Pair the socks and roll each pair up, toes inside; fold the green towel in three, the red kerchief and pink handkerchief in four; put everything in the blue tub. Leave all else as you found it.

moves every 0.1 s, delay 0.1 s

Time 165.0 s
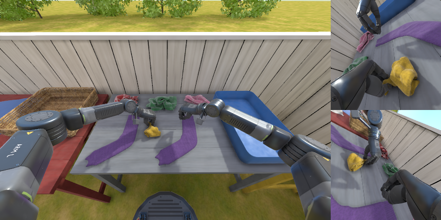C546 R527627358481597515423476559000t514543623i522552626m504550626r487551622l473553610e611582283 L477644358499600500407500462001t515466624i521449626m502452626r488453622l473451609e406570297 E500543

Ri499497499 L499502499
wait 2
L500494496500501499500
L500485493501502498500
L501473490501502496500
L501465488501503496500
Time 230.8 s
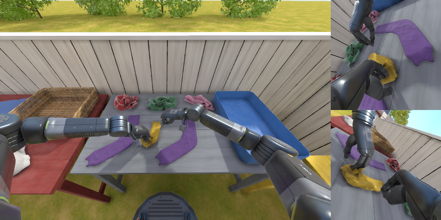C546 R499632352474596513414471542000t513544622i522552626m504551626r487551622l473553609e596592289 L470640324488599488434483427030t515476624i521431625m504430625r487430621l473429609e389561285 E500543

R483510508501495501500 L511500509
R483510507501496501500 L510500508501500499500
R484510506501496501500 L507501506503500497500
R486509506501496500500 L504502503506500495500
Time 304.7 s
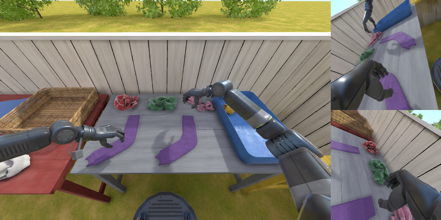C546 R535612373487599512428483567042t515519624i521575625m504575626r488576622l472578609e603583290 L439626314507600505418509443040t515481625i521425626m504426625r488425621l472423609e367551247 E500543

R458516499499487499500 L505502492
R457516499499486499500 L506502492
R457515500499487499500 L506502492
R457514500499487498500 L507502492500501500500
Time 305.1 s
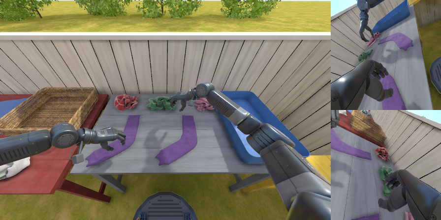C546 R516619372487599507415485551042t515519624i521575625m504575626r488576622l472578609e590585297 L441627311507600505418508444040t515481625i521425626m504426625r488425621l472423609e367551246 E500543

R457513500500487498500 L506503491
R457513500500488498500 L506503491500501501500
R456513500500488498500 L507504490
R458512500500488498500 L507504491499501501500
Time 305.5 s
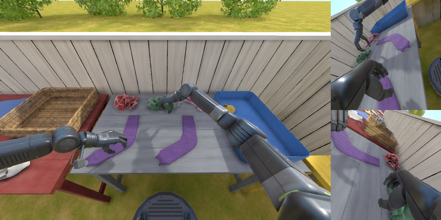C546 R498626372489599503407489535042t515519624i521575625m504575626r488576622l472578609e572585303 L444629308507600504417508445040t515481625i521425626m504426625r488425621l472423609e367552246 E500543

R466509500500490499500 L506504492
R476506500500493499500 L505502494
R488503500 L504501496
R497500500500499500500
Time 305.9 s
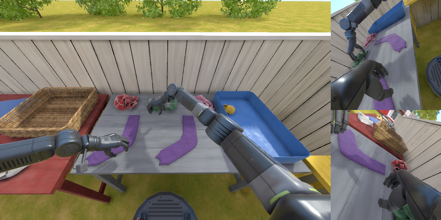C546 R483631373491600501403491521042t515519624i521575625m504575626r488576622l472578609e554581305 L446631305506600503417507445040t515481625i521425626m504426625r488425621l472423609e367552247 E500543

L501499499
hold
hold
hold
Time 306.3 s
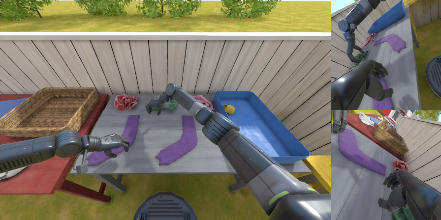C546 R482631373491600501402491520042t515519624i521575625m504575626r488576622l472578609e551581305 L446631305506600503417507445040t515481625i521425626m504426625r488425621l472423609e367552247 E500543

hold
hold
R501499498
hold
hold
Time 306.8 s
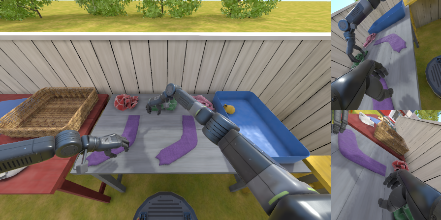C546 R482631373491600501402491520042t515519624i521575625m504575626r488576622l472578609e552581305 L446631305506600503417507445040t515481625i521425626m504426625r488425621l472423609e367552247 E500543

hold
B500503500
B500513500
B500526500
R497499499 B500538500
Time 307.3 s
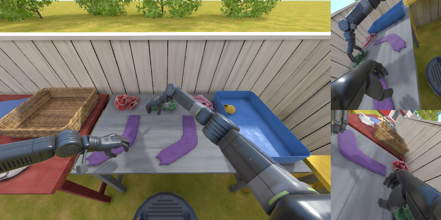C546 R481631373491600501402491520042t515519624i521575625m504575626r488576622l472578609e550581305 L445631305506600503417507445040t515481625i521425626m504426625r488425621l472423609e365552247 E500543

B501547500
B501550501
B500549501
B500544500
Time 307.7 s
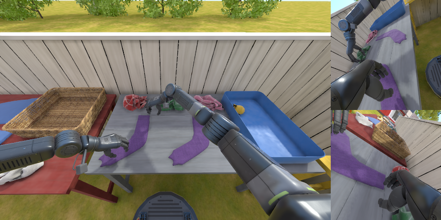C546 R482631373492600501402492520042t515519624i521575625m504575626r488576622l472578609e552581305 L446631305506600503417507445040t515481625i521425626m504426625r488425621l472423609e368552247 E500543

B500535499
B500523500
hold
hold
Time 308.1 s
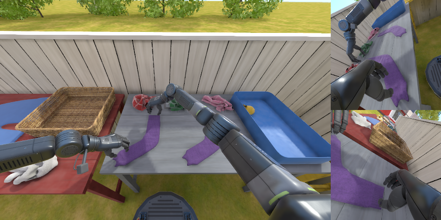C546 R483631373492600501402492520042t515519624i521575625m504575626r488576622l472578609e554581305 L447631305506600503417507445040t515481625i521425626m504426625r488425621l472423609e369552247 E500543

hold
hold
hold
hold
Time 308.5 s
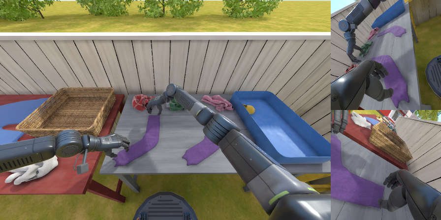C546 R482631373491600501402491520042t515519624i521575625m504575626r488576622l472578609e551581305 L446631305506600503417507445040t515481625i521425626m504426625r488425621l472423609e366552247 E500543

hold
hold
hold
hold
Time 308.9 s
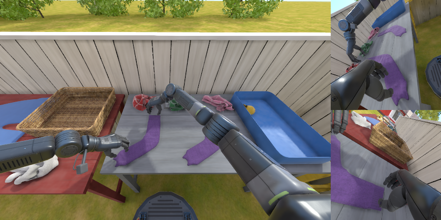C546 R482631373492600501402492520042t515519624i521575625m504575626r488576622l472578609e552581305 L446631305506600503417507445040t515481625i521425626m504426625r488425621l472423609e367552247 E500543

hold
E508499
E530498
E563497
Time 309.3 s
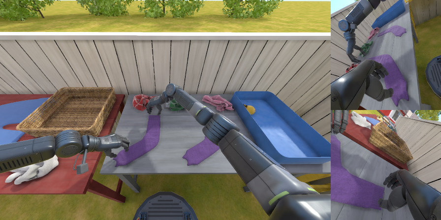C546 R483631373491600501403491520042t515519624i521575625m504575626r488576622l472578609e552581305 L446631305506600503416507446040t515481625i521425626m504426625r488425621l472423609e367552248 E500543

E596495
E622494
E635493
E633493
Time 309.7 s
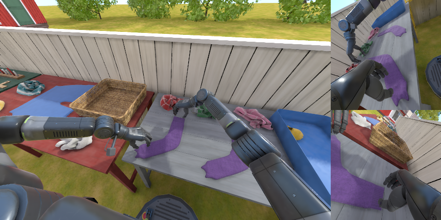C545 R534632370492600504415491552042t515519624i521575625m504575626r488576622l472578609e576581283 L476631319507600501403507477040t515481625i521425626m504426625r488425621l472423609e382553292 E520542

E616494
E586495
E550497
hold
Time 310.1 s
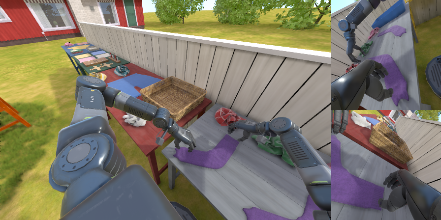C543 R601632335495600507452491587042t515519624i521575625m504575626r488576622l472578609e595582239 L526632319506600497404507528040t515481625i521425626m504426625r488425621l472423609e431554342 E550540

hold
hold
hold
hold
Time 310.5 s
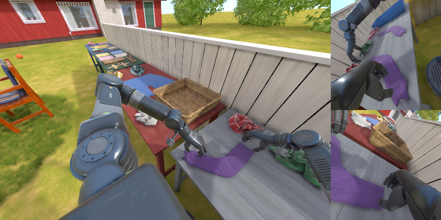C542 R609633327496600508459491591042t515519624i521575625m504575626r488576622l472578609e595583231 L533632317506600497407507536040t515481625i521425626m504426625r488425621l472423609e440554347 E554540

hold
E496500
E478501
E448503
E414505
E385506
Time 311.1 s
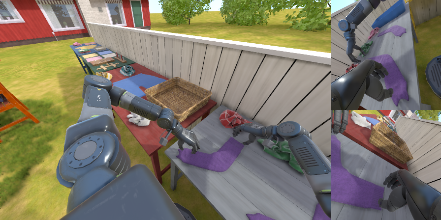C543 R596632339495600507449491585042t515519624i521575625m504575626r488576622l472578609e594582243 L522632320507600498403507524040t515481625i521425626m504426625r488425621l472423609e426554339 E547540

E367507
E365507
E377507
E403505
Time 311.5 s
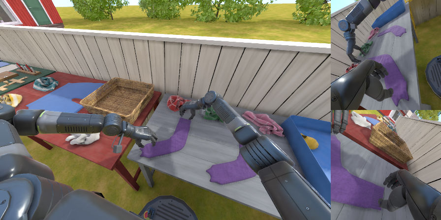C545 R523631372492600503412491546042t515519624i521575625m504575626r488576622l472578609e572581288 L470631317507600502405507470040t515481625i521425626m504426625r488425621l472423609e378553283 E516542

E439503
hold
hold
hold
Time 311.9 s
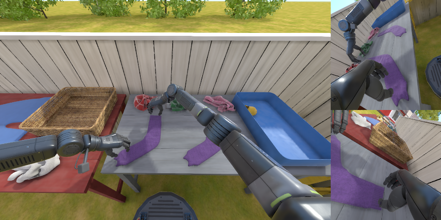C546 R483631373491600501403491521042t515519624i521575625m504575626r488576622l472578609e552581305 L447631305506600503416507446040t515481625i521425626m504426625r488425621l472423609e367552248 E500543

hold
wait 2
R500502499 L500503499
R499507498500499499500 L500507499
R498512498500498498500e492495500 L499513499500500501500
